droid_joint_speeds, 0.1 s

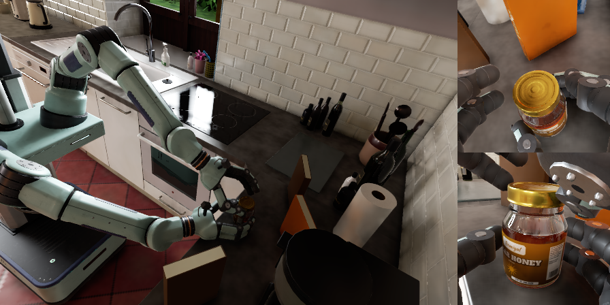R joints 1 92 30 38 68 35 -59, 930 160 858, 62 79 -5, 79 -62 0, 55, tips 0 -39 176, 15 38 178, -15 38 178. L joints -29 62 -34 75 81 -14 24, 927 161 922, 83 17 -53, 9 -98 -17, 68, tips 0 46 177, 15 -45 178, -15 -45 178. Torso joints 442. Camera 1058 -383 1508, -30 74 -60, 87 47 15

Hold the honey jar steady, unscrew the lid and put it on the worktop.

[0.00, 0.00, 0.00, 0.00, 0.00, 0.01, 0.00, 0.73, 0.000, 0.000, 0.000, 0.000, 0.000, 0.000, 0.000, 0.000, 0.000, 0.43, -0.24, 0.57, 0.07, -1.05, 0.09, 0.30, 0.55, 0.000, 0.000, 0.000, 0.000, 0.000, 0.000, 0.000, 0.000, 0.000, 0.000]
